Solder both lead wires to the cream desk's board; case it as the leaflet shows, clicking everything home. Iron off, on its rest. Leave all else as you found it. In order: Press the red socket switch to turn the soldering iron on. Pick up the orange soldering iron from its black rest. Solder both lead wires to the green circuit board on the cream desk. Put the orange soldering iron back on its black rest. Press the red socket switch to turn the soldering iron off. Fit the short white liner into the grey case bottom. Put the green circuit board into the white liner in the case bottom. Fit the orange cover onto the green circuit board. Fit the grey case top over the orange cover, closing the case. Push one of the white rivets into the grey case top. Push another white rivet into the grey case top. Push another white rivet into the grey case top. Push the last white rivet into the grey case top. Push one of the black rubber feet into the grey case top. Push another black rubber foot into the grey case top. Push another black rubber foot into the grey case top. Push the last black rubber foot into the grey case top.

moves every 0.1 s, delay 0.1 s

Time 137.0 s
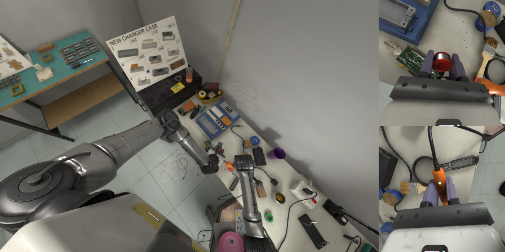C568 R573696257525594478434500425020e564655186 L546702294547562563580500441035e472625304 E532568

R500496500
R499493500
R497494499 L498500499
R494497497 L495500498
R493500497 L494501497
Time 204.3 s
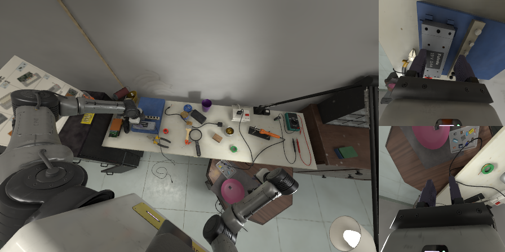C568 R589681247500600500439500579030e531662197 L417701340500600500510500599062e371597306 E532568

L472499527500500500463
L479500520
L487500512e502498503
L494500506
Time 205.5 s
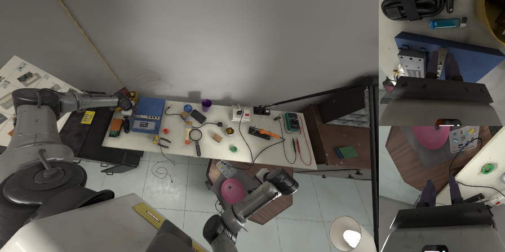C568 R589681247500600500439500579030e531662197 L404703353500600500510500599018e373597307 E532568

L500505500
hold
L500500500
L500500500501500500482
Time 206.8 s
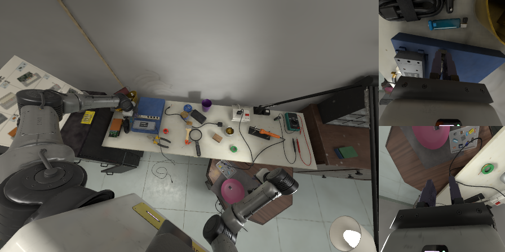C568 R589681247500600500439500579030e531662197 L404705353500600500510500599008e374598307 E532568

L499481498
L499480493
L500487481
L501496469
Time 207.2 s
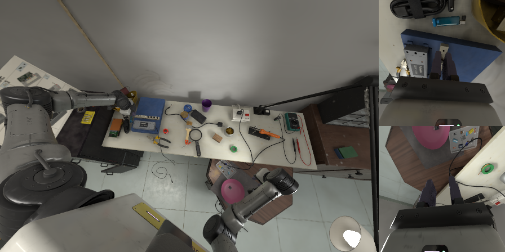C568 R589681247500600500439500579030e531662197 L404697351500600501510499599008e370593305 E532568

L501500461
L500500460
L500501471
L500502482
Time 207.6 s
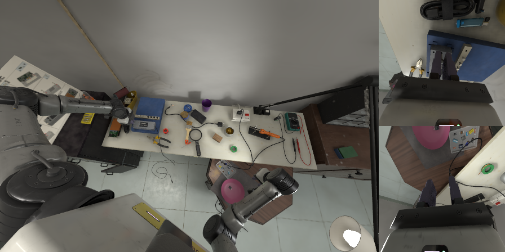C568 R589681247500600500439500579030e531662198 L404696335500600501510499599008e365588301 E532568

hold
L500500498
L500500500
hold
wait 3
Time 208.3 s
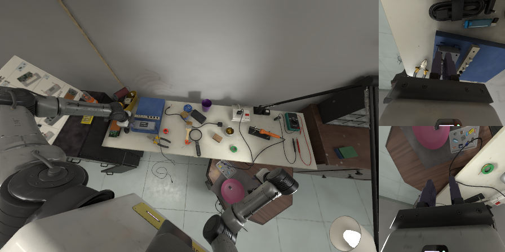C568 R589681247500600500439500579030e531662197 L404697332500600500510500599008e364587301 E532568

L501502500
L501504500
L501505500
L500505500
hold
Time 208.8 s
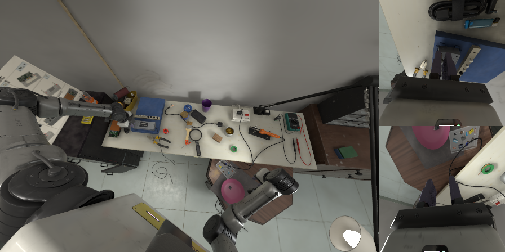C568 R589681247500600500439500579030e531662197 L405698332500600500510500599008e364588301 E532568

hold
hold
L500504500
L500508500
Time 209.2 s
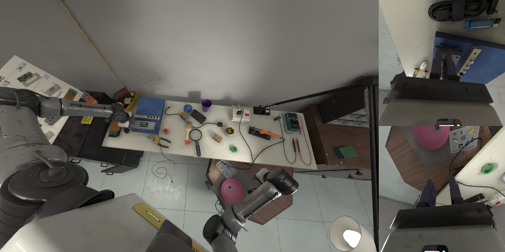C568 R589681247500600500439500579030e531662197 L405699332500600500510500599008e364589301 E532568

L501511500
L500512500
L500511500
L500509500
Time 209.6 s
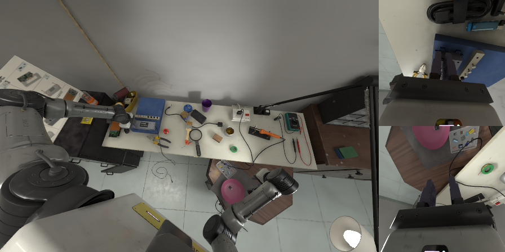C568 R589681247500600500439500579030e531662197 L405703332500600500510500599008e366592302 E532568

hold
L501508500
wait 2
L501505500
L501502500
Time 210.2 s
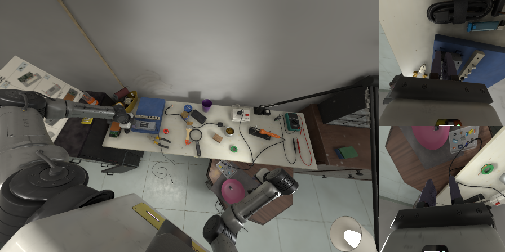C568 R589681247500600500439500579030e531662197 L405704332500600500510500599008e366592302 E532568

L501499500
L501497500
hold
hold
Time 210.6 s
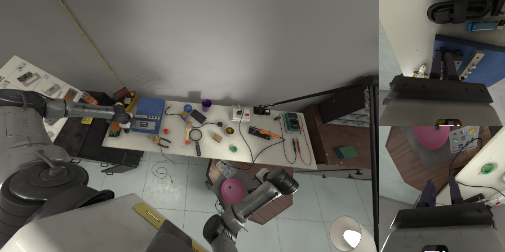C568 R589681247500600500439500579030e531662197 L405703332500600500510500599008e366592302 E532568

L500501500
L500503500
hold
L501501500
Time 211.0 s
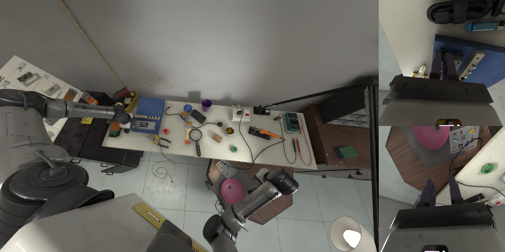C568 R589681247500600500439500579030e531662197 L404704332500600500510500599008e366592302 E532568

hold
hold
L501501500500500500510
hold
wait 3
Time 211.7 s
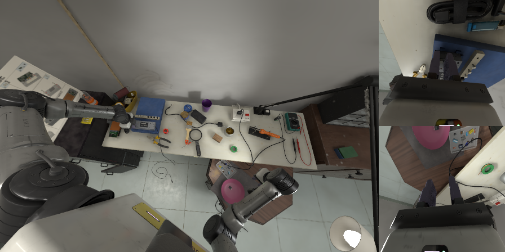C568 R589681247500600500439500579030e531662197 L405704332500600500510500599017e366592302 E532568

hold
L500498499
L500494499
L500492504
L502494510
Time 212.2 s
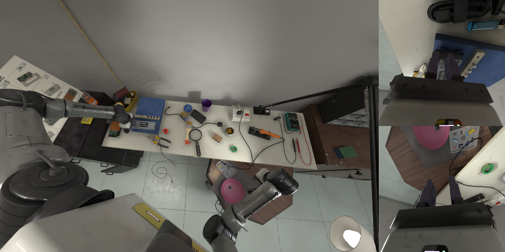C568 R589681247500600500439500579030e531662197 L405702331500600500510500599018e366591301 E532568

L504497519
L507499528499500500500
L508500533
L507500533
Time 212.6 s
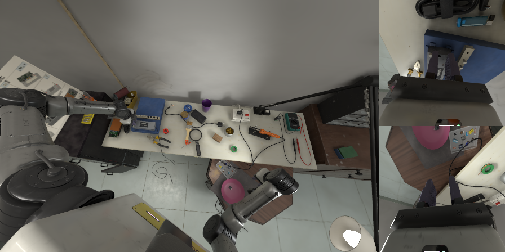C568 R589681247500600500439500579030e531662197 L406701339500600500510500599018e368593303 E532568

L506500527
L504500518e510505508
L502500510
hold
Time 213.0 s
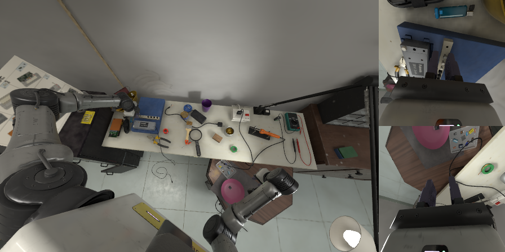C568 R589681247500600500439500579030e531662197 L409701351500600499510501599018e373597307 E532568

hold
hold
hold
hold
